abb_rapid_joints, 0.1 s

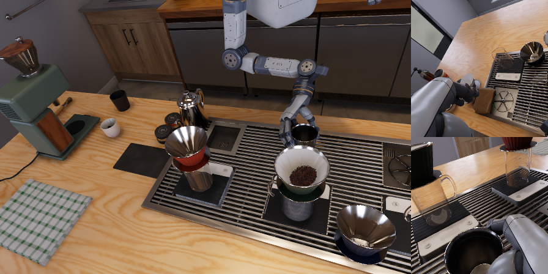R joints 0 12 -33 98 -47 -86 146, 437 -203 57, 73 -6 -69, -7 -100 1, 64, tips 16 8 125, 24 86 126, 7 87 125, -10 43 56, -22 42 51. L joints 114 13 -79 109 -100 102 -87, 381 -43 418, 0 0 -100, -100 0 0, 96, tips 15 12 123, 21 -106 124, 4 -106 125, -13 -107 122, -28 -104 102. Torso joints 817. Camera 913 -586 702, -71 14 -69, 38 90 -20
T_ROB_R: MoveAbsJ [-0.2,12.2,-33.5,98.3,-47.0,-86.1,145.8], vmax, fine, tool0;
T_ROB_R: g_MoveTo 63.9;
T_ROB_R: Set_thumb [16.5,7.7,124.5];
T_ROB_R: Set_index [24.2,86.2,125.5];
T_ROB_R: Set_middle [6.7,86.9,125.2];
T_ROB_R: Set_ring [-9.8,43.2,55.7];
T_ROB_R: Set_little [-22.2,42.2,51.0];
T_ROB_L: MoveAbsJ [113.9,13.2,-78.8,108.9,-99.7,101.7,-86.6], vmax, fine, tool0;
T_ROB_L: g_MoveTo 96.0;
T_ROB_L: Set_thumb [15.0,12.0,123.1];
T_ROB_L: Set_index [21.1,-105.6,124.2];
T_ROB_L: Set_middle [4.0,-106.2,125.3];
T_ROB_L: Set_ring [-12.6,-106.9,121.5];
T_ROB_L: Set_little [-28.2,-104.4,102.2];
Set_torso [817.3];

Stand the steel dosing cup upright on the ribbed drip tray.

T_ROB_R: MoveAbsJ [-0.2,12.2,-33.4,97.9,-46.9,-86.0,145.8], vmax, fine, tool0;
T_ROB_R: g_MoveTo 69.9;
T_ROB_R: Set_thumb [14.9,3.6,124.5];
T_ROB_R: Set_index [23.2,90.7,125.5];
T_ROB_R: Set_middle [6.7,91.0,125.2];
T_ROB_R: Set_ring [-9.9,42.9,55.8];
T_ROB_R: Set_little [-21.7,41.8,51.1];
T_ROB_L: MoveAbsJ [113.9,13.2,-78.7,108.9,-99.6,101.7,-86.6], vmax, fine, tool0;
